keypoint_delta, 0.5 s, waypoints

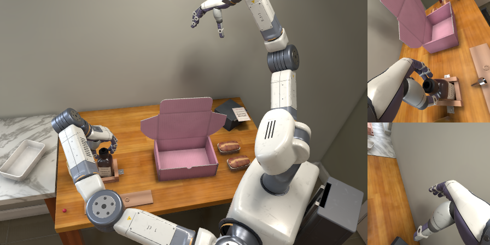R 137 546 1051, 0 100 0, -85 0 52, 96, tips 15 -12 123, 21 106 124, 4 106 125, -13 107 122, -28 104 102. L -218 913 743, -3 100 -2, -80 -3 -60, 42, tips 15 -18 124, 24 -75 125, 6 -75 125, -10 -40 61, -21 -39 56. Base. Camera 1900, 6 70 71, 100 -9 0

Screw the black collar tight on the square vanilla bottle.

R500499500 L500500501552500469448500527t500501500i500500500m500500500r500501504l500500503 B500500500
